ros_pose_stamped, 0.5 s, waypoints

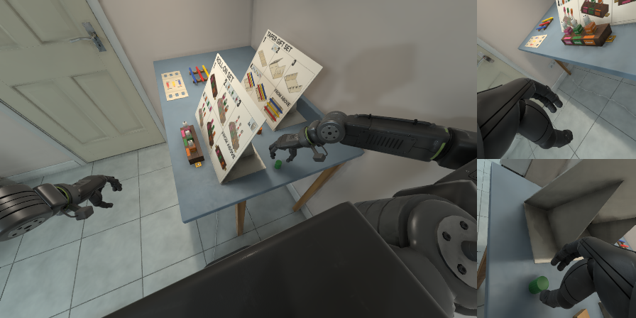R 372 -302 66, 0 1 -100, 71 70 1, 40, tips 12 13 104, 20 65 105, 5 66 105, -8 34 55, -18 33 50. L 423 241 99, 0 0 -100, -94 33 0, 36, tips 13 -15 104, 20 -63 105, 6 -63 105, -8 -34 55, -18 -32 50. Base. Camera 119 -28 539, 53 -22 -82, -38 -92 0
right_pose: {position: {x: 0.3724, y: -0.3019, z: 0.0664}, orientation: {x: -0.385, y: -0.923, z: -0.004, w: 0.001}}
right_gripper: {position: 0.0396}
right_thumb: {thumb_x: 0.0124, thumb_y: 0.0134, thumb_z: 0.1043}
right_index: {index_x: 0.0200, index_y: 0.0654, index_z: 0.1050}
right_middle: {middle_x: 0.0050, middle_y: 0.0658, middle_z: 0.1049}
right_ring: {ring_x: -0.0083, ring_y: 0.0341, ring_z: 0.0552}
right_little: {little_x: -0.0177, little_y: 0.0326, little_z: 0.0500}
left_pose: {position: {x: 0.4228, y: 0.2408, z: 0.0988}, orientation: {x: -0.577, y: 0.817, z: 0.000, w: 0.000}}
left_gripper: {position: 0.0358}
left_thumb: {thumb_x: 0.0126, thumb_y: -0.0150, thumb_z: 0.1043}
left_index: {index_x: 0.0200, index_y: -0.0635, index_z: 0.1053}
left_middle: {middle_x: 0.0057, middle_y: -0.0634, middle_z: 0.1053}
left_ring: {ring_x: -0.0083, ring_y: -0.0339, ring_z: 0.0553}
left_little: {little_x: -0.0179, little_y: -0.0325, little_z: 0.0498}
base: {forward: 0.0000, left: 0.0000, turn_left: 0.000}

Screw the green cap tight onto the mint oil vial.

right_pose: {position: {x: 0.3718, y: -0.3007, z: 0.0622}, orientation: {x: -0.383, y: -0.924, z: -0.003, w: 0.000}}
right_gripper: {position: 0.0397}
right_thumb: {thumb_x: 0.0125, thumb_y: 0.0133, thumb_z: 0.1043}
right_little: {little_x: -0.0175, little_y: 0.0325, little_z: 0.0501}
left_pose: {position: {x: 0.4227, y: 0.2407, z: 0.0988}, orientation: {x: -0.582, y: 0.813, z: 0.000, w: -0.001}}
left_gripper: {position: 0.0356}
left_thumb: {thumb_x: 0.0127, thumb_y: -0.0146, thumb_z: 0.1043}
left_ring: {ring_x: -0.0084, ring_y: -0.0338, ring_z: 0.0544}
left_little: {little_x: -0.0173, little_y: -0.0323, little_z: 0.0495}
